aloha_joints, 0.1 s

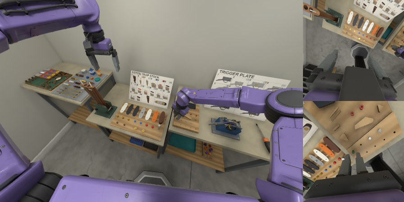R joints 109 28 50 95 88 69 80, 511 -135 924, 0 0 -100, -68 -73 0, 19. L joints 151 25 28 76 0 -106 52, 545 263 1257, 0 0 -100, 0 -100 0, 94. Torso joints 818. Base. Camera 127 7 1529, 64 6 -77, 9 -100 0
[2.642, 0.430, 0.494, 1.328, 0.000, -1.842, 0.907, 1.00, 1.897, 0.483, 0.864, 1.656, 1.532, 1.198, 1.402, 0.20, 0.818, 0.000, 0.000, 0.000]

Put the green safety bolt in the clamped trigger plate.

[2.642, 0.430, 0.494, 1.327, 0.000, -1.843, 0.907, 1.00, 1.870, 0.475, 0.859, 1.643, 1.523, 1.176, 1.413, 0.20, 0.818, 0.000, 0.000, 0.000]
